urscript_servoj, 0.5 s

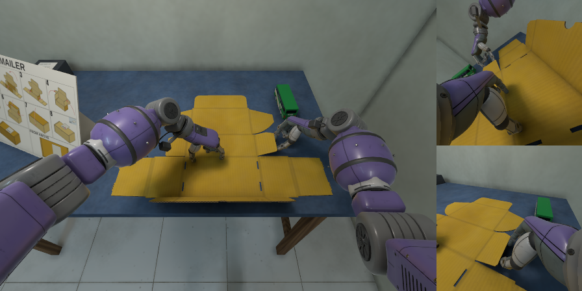R joints 50 16 -1 58 51 -63 -11, 587 -202 27, -10 51 -85, 99 10 -6, 18, tips 15 23 125, 15 69 126, 7 43 74, -10 41 66. L joints 68 19 -60 58 83 -60 -64, 529 33 16, 0 0 -100, -10 99 0, 50, tips 16 -3 124, 15 -92 125, 6 -44 74, -10 -40 66. Torso joints 480. Base. Head 0 52. Camera 134 -1 584, 62 0 -79, 0 -100 0
servoj([0.8671, 0.2836, -0.0200, 1.0183, 0.8948, -1.0944, -0.1967]) # right
rq_move(207) # right
set_thumb([0.015, 0.023, 0.125]) # right
set_index([0.015, 0.069, 0.126]) # right
set_middle([0.007, 0.043, 0.074]) # right
set_ring([-0.010, 0.041, 0.066]) # right
servoj([1.1872, 0.3248, -1.0395, 1.0045, 1.4528, -1.0434, -1.1226]) # left
rq_move(122) # left
set_thumb([0.016, -0.003, 0.124]) # left
set_index([0.015, -0.092, 0.125]) # left
set_middle([0.006, -0.044, 0.074]) # left
set_ring([-0.010, -0.040, 0.066]) # left
set_torso([0.480])
set_base([0.000, 0.000, 0.0000])
set_head([-0.0017, 0.9065])

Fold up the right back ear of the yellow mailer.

servoj([0.8543, 0.2701, 0.0317, 0.9956, 0.9729, -1.0826, -0.2162]) # right
rq_move(208) # right
set_index([0.016, 0.070, 0.125]) # right
set_middle([0.007, 0.043, 0.073]) # right
set_ring([-0.010, 0.041, 0.065]) # right
servoj([1.1790, 0.3130, -1.0406, 0.9718, 1.4552, -1.0347, -1.1520]) # left
rq_move(162) # left
set_thumb([0.014, -0.014, 0.124]) # left
set_index([0.016, -0.084, 0.126]) # left
set_middle([0.006, -0.044, 0.073]) # left
